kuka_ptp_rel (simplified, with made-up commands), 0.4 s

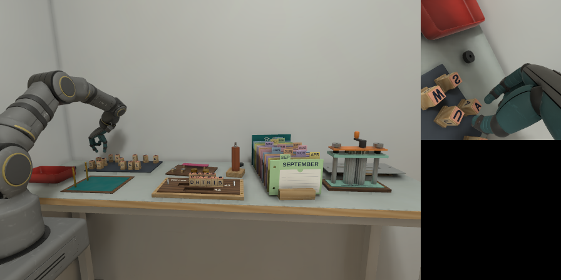R joints -7 45 -9 64 48 68 -115, 599 125 76, 25 2 -97, -7 100 0, 12, tips 13 22 105, 13 57 105, 6 37 62. Torso joints 442. Base. Camera -308 -474 292, 98 12 -18, 12 -99 -2

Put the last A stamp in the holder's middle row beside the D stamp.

PTP_REL {A1 -0.64, A2 3.04, A3 0.52, A4 -4.75, A5 -0.69, A6 1.28, A7 1.31}
GRIP(12.0)
